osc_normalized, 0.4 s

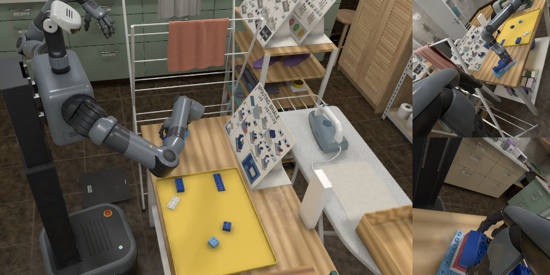R 452 -49 868, 1 -1 -100, -64 76 -1, 38, tips 16 9 123, 27 82 125, 6 45 63, -14 43 56. L 278 410 1205, 1 0 -100, -66 75 0, 96, tips 17 13 122, 29 -106 123, 6 -107 125, -18 -107 121. Base. Camera -72 -1281 2129, 37 63 -68, 89 -44 7

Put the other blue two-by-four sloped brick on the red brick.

[-0.001, -0.005, 0.054, 0.000, 0.000, 0.000, 0.19, -0.019, -0.151, 0.014, 0.013, 0.141, 0.020, 0.000, 0.000, 0.000, 0.000, 0.000, 0.000, 0.000, 0.000, 0.000, 0.000, 0.000, 0.000, -1.00, 0.000, 0.000, 0.000, 0.000, 0.000, 0.000, 0.000, 0.000, 0.000, 0.000, 0.000, 0.000, 0.000, 0.000, 0.000]
